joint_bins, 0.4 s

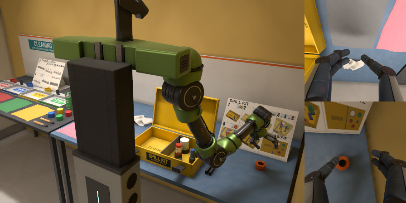R joints 25 23 92 22 -101 62, 636 -466 957, 39 -43 -81, -6 -89 44, 78, tips 0 -48 146, 12 47 147, -12 47 147. L joints 23 14 123 -34 -107 -128, 480 444 1042, 18 0 -98, 0 100 0, 26, tips 0 22 146, 12 -21 147, -12 -21 147. Torso joints 653. Base. Camera -759 -637 1736, 78 51 -38, 54 -84 -1

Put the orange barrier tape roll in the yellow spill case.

135 138 105 148 134 175 159 128 128 128 128 128 128 128 128 128 128 128 128 128 128 128 54 128 128 128 128 128 128 128 128 128 128 128 128 128
